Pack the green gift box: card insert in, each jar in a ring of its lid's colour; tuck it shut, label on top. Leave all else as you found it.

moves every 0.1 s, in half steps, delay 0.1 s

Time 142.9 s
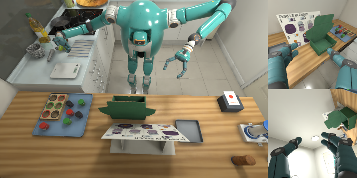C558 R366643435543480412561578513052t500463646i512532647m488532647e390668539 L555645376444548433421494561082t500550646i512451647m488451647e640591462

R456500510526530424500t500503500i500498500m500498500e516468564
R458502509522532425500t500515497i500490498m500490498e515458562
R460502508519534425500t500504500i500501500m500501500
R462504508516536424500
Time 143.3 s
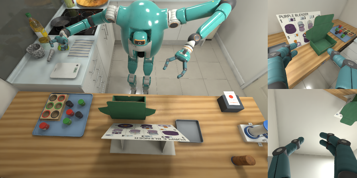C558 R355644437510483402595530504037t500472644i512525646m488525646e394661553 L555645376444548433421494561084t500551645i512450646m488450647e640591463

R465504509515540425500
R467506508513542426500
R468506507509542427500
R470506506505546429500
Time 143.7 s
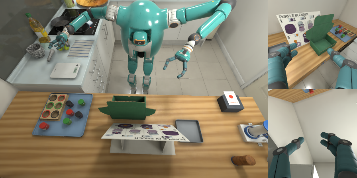C558 R347645439475497403594475476045t500468646i512531647m488531647e394647562 L555645376444548433421494561084t500551645i512450646m488450647e640591463

R472508505504548430500
R473508503501550430500
R474510505500552432500e474464472
R477512506500554435500e471494457
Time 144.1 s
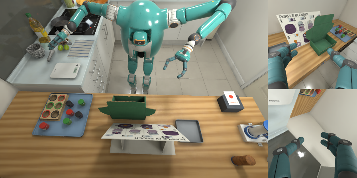C558 R341647440447520418555434449046t500468646i512531647m488531647e390634561 L555645376444548433421494561084t500551645i512450646m488450647e640591463

R477512506498556436500e466496446
R478510503497558437500e462482439
R478512503495560438500e462470432
R479512504496564440500
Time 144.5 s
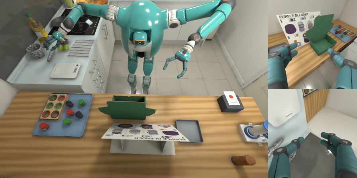C558 R336650441434548442494420440046t500468646i512531647m488531647e383631551 L555645376444548432421494561084t500551645i512450646m488450647e640591463

R481512503495564443500
R481514503495564443500
R482516505497566445500
R482514505496566447500
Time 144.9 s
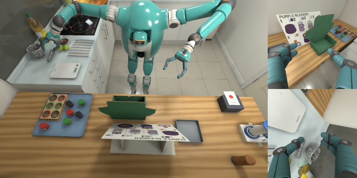C558 R332654443441575471436434461046t500468646i512531647m488531647e376623535 L555645376444548433421494561084t500551645i512450646m488450647e640591463

R481516503496566447500
R482518505499566445500
R483518507500562447500
R484516506499556452500
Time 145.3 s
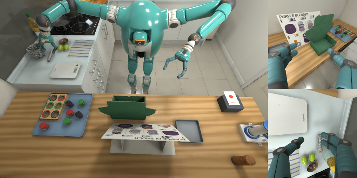C558 R329659444467594493405467502046t500468646i512531647m488531647e375611519 L555645376444548433421494561084t500551645i512450646m488450647e640591463

R486514504501552458500e525424416
R488512503501544466500e526450413 Le500496500
R491510501498532472500e519482425
R494504499498520482500
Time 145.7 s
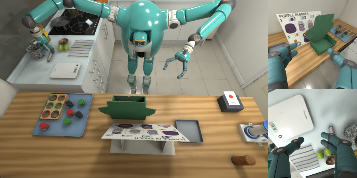C558 R327662445495600501407495537046t500468646i512531647m488531647e379596501 L555645376444548432421494561084t500551645i512450646m488450647e640591462

R497502499
hold
R502500499
hold
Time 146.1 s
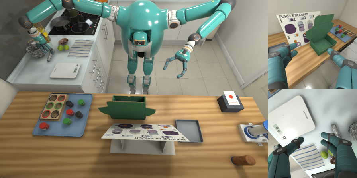C558 R326662445500600500409500542046t500468646i512531647m488531647e381595495 L555645376444548433421494561084t500551645i512450646m488450647e640590463

B502498506
B508492519
B516485535
B523479549
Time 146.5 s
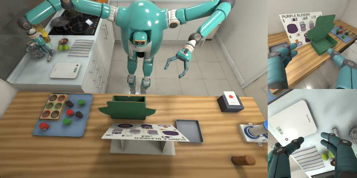C558 R327661437500600500408500539046t500468646i512531647m488531647e380595491 L558645377446547430419494558084t500551645i512450646m488450647e639590465

B528475560
B530472566
B531472568
B530473566
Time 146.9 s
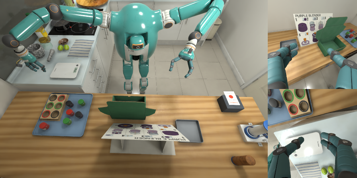C558 R328662392500600500402500521046t500468646i512531647m488531647e372595458 L567645375460548422410494543084t500551645i512450646m488450647e632591477

B526477558
B521481547
B514487532
B507494516
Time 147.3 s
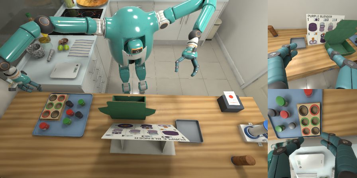C558 R338662354500600501400500505046t500468646i512531647m488531647e370595423 L576645376473548416404494527084t500551645i512450646m488450647e623591488

hold
hold
hold
hold
